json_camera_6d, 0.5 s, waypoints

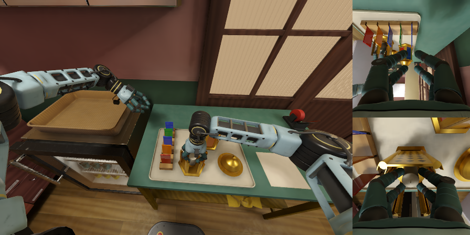R 78 180 541, 0 72 70, 100 5 -5, 25, tips 19 -21 131, 19 21 131, -19 20 130, -19 -20 131. L -158 -52 590, 69 54 48, 4 -70 72, 12, tips 19 14 131, 19 -14 131, -19 -14 131, -19 14 131. Base. Camera 1409, 0 -72 -70
{"right": {"position": [0.078, 0.180, 0.541], "rotation": [0.068, -0.696, 0.715, 0.998, 0.049, -0.047], "gripper": 0.025, "thumb": [0.019, -0.021, 0.131], "index": [0.019, 0.021, 0.131], "middle": [-0.019, 0.020, 0.130], "ring": [-0.019, -0.020, 0.131]}, "left": {"position": [-0.158, -0.052, 0.590], "rotation": [-0.720, 0.478, 0.503, 0.040, -0.695, 0.718], "gripper": 0.012, "thumb": [0.019, 0.014, 0.131], "index": [0.019, -0.014, 0.131], "middle": [-0.019, -0.014, 0.131], "ring": [-0.019, 0.014, 0.131]}, "base": [0.000, 0.000, 0.000]}

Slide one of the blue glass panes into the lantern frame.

{"right": {"position": [0.081, 0.120, 0.481], "rotation": [0.118, -0.680, 0.724, 0.993, 0.099, -0.068], "gripper": 0.027, "thumb": [0.019, -0.021, 0.130], "index": [0.019, 0.021, 0.131], "middle": [-0.019, 0.021, 0.130], "ring": [-0.019, -0.022, 0.131]}, "left": {"position": [-0.158, -0.052, 0.590], "rotation": [-0.720, 0.478, 0.503, 0.040, -0.695, 0.718], "gripper": 0.012, "thumb": [0.019, 0.014, 0.131], "index": [0.019, -0.015, 0.131], "middle": [-0.019, -0.015, 0.131], "ring": [-0.019, 0.015, 0.131]}, "base": [0.000, 0.000, 0.000]}
